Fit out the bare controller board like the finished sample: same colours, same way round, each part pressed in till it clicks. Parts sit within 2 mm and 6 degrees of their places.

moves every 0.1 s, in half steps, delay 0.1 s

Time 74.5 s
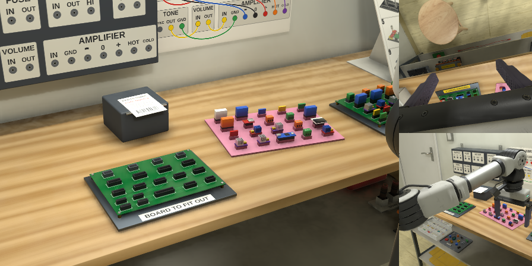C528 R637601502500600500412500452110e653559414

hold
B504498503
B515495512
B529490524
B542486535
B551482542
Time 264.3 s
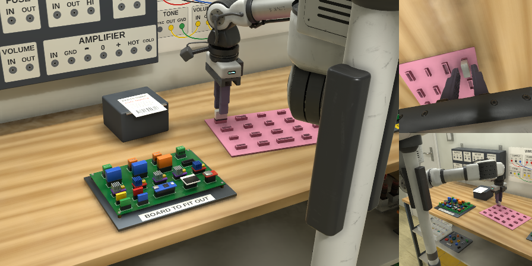C528 R513648556499600500468500595023e583566503

R500510500
R500506500
R500504500
R500502500
R500500500500500500478
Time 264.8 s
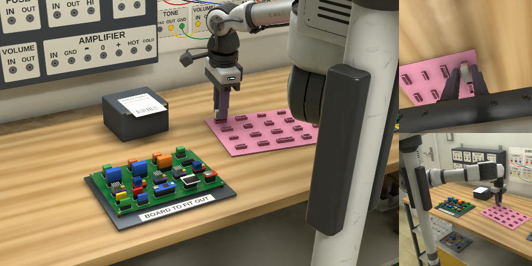C528 R513650556499600500468499595023e583567503

hold
hold
hold
hold
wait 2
R500490500
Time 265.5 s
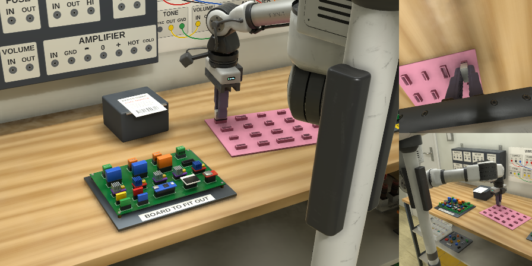C528 R513650556499600500468499595012e583567503

R499480497
R494472485500498500500e507488495
R490468469498496499500e511486492
R483470447498494499500
R477474430500494500500
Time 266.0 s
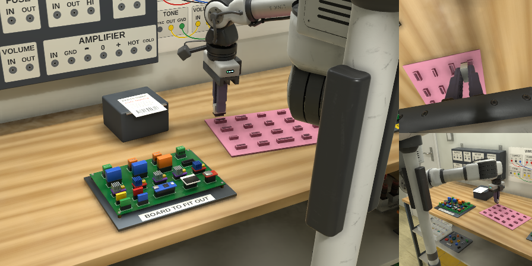C528 R512644551499600500466500594012e585564502

R472478418500494500500
R469480412498492499500
R468484409498492499500
R468486409500492500500
R468486409499492502500
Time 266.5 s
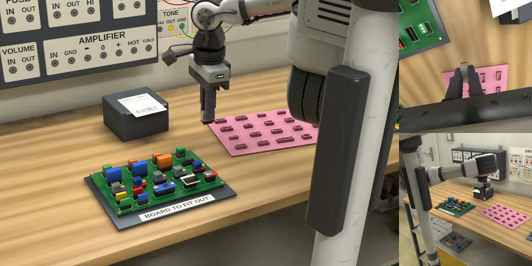C528 R503638526500600501459499591012e587556500

R468488409497490501500
R471492416498492499500
R474496426500494500500
R478502440500494500500
R484508455
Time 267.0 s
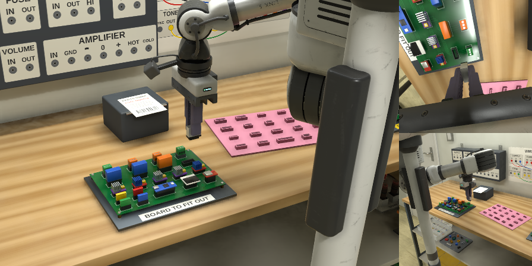C528 R496637505500600500453499588012e584553501

R491510475498498499500
R495512488
hold
hold
hold
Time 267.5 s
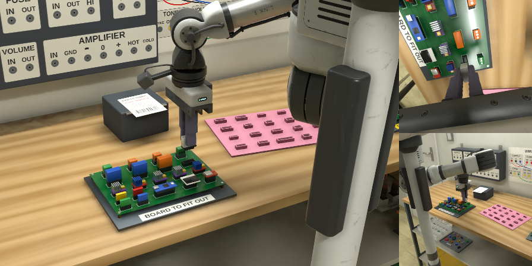C528 R495639501500600500452500588012e582554502

R500510500501498503500
R500520500500498504500
R500522500
R500518500
R500518500
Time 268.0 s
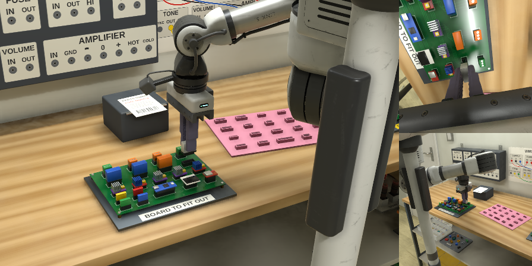C528 R495643501498600500451499587012e583557502

R500516500
R500514500
R500514500
R500518500
R500526500
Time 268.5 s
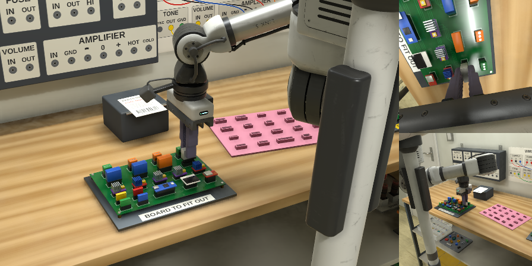C528 R495646501498600500451499587012e582559503

R500536500
R500544500
R502540501
R502536501
R502524501
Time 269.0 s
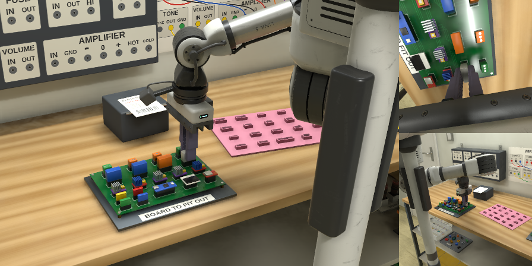C528 R495647501498600500451499587012e582559503

R502510501
R502504501
R500500500500500500500
R500498500
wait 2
R502498501500500500510
R502498501500500500507
hold
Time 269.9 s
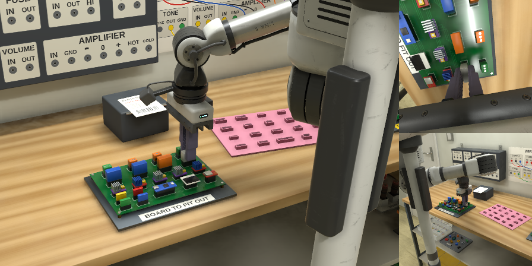C528 R495647501498600500451499587012e582559503

hold
hold
hold
R500494500
R500482500
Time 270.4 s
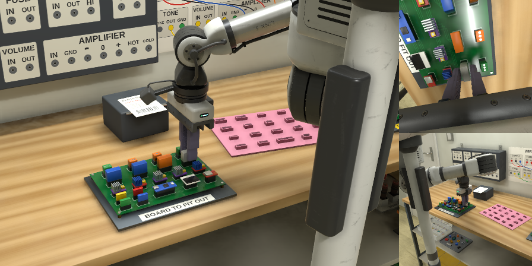C528 R495647501498600500451499587019e582559503

R500466500
R498452499
R498436499500500500532
R500420500e515468485
R500412500500500500540e516466484
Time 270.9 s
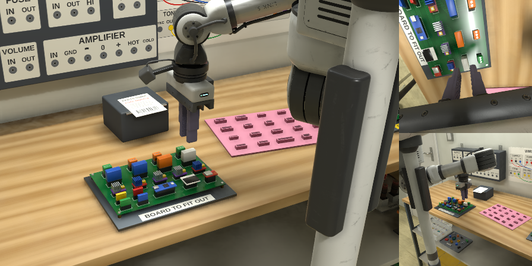C528 R495632501498600500451499587019e584551500

R500414500500500500540e510462483
R500428500500500500540e507462483
R500448500498500499540e506476490
R500468500
R500488500
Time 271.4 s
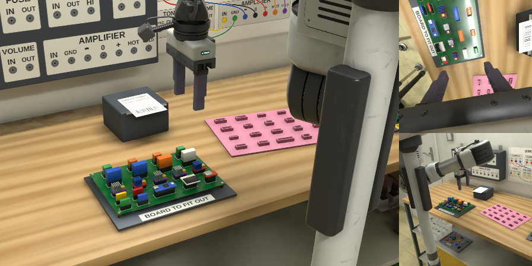C528 R495615501498600499451500587080e586544496

hold
hold
hold
hold
hold
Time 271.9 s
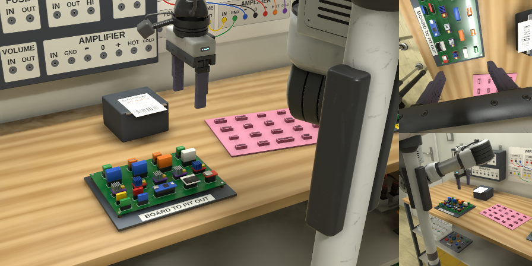C528 R495615501498600499451500587080e586544496

hold
hold
hold
hold
hold
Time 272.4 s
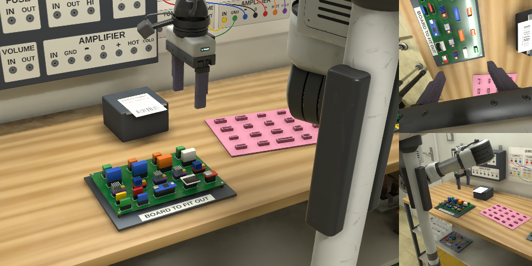C528 R495615501498600499451500587080e586544497

done
